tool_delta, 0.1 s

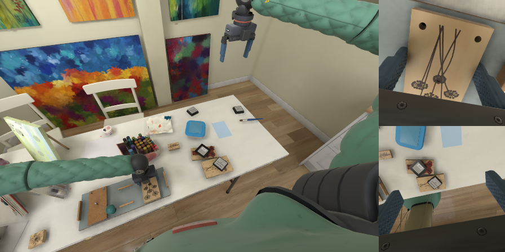R 198 283 647, 0 100 0, 94 0 35, 110. L -223 801 290, 0 100 0, 93 0 36, 84. Base. Camera 832, 0 76 65, 100 0 0

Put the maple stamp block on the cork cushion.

R500500500 L501499490500500500490 B500500500
